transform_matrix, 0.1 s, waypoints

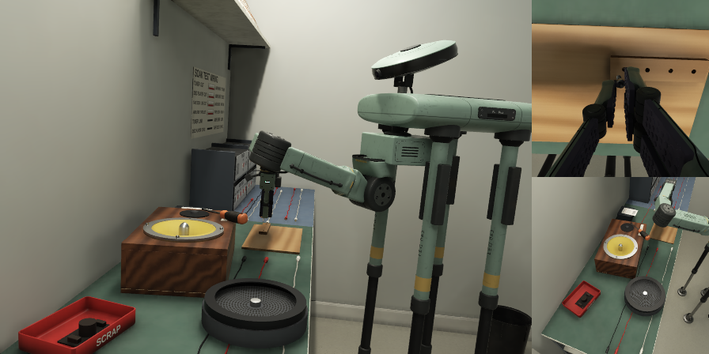R 474 -302 86, 1 0 -100, -32 -95 0, 8. Base. Camera 882 1230 462, -25 -96 -15, -97 24 7
matrix: 0.946 -0.325 0.009 0.474 -0.325 -0.946 -0.002 -0.302 0.009 -0.001 -1.000 0.086; gripper: 0.008
base: 0.000 0.000 0.000

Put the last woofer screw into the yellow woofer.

matrix: 0.974 -0.225 0.008 0.488 -0.225 -0.974 0.000 -0.290 0.008 -0.002 -1.000 0.113; gripper: 0.005
